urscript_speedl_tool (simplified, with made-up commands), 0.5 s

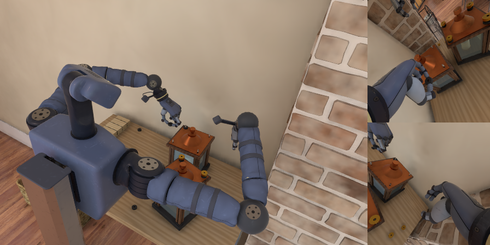R 262 790 922, 1 100 6, 19 -6 98, 38, tips 15 21 124, 24 73 126, 6 74 126, -10 40 66, -21 39 59. L 2 896 1144, 1 100 1, -89 1 46, 10, tips 18 -29 106, 18 -64 108, 6 -45 63, -10 -42 56, -21 -41 52. Base. Camera 1994, 4 61 79, 100 -7 0

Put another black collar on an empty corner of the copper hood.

right: speedl(in_tool([0.000, 0.000, 0.000, 0.00, 0.00, 0.00]), a=5)
right: rq_move(154)
right: set_thumb([0.000, 0.000, 0.000])
right: set_index([0.000, 0.000, 0.000])
right: set_middle([0.000, 0.000, 0.000])
right: set_ring([0.000, 0.000, 0.000])
right: set_little([0.000, 0.000, 0.000])
left: speedl(in_tool([0.096, -0.080, 0.040, 0.00, 0.00, 0.00]), a=5)
left: rq_move(255)
left: set_thumb([0.000, 0.000, 0.000])
left: set_index([0.000, 0.000, 0.000])
left: set_middle([0.000, 0.000, 0.000])
left: set_ring([0.000, 0.000, 0.000])
left: set_little([0.000, 0.000, 0.000])
set_base([0.000, 0.000, 0.000])
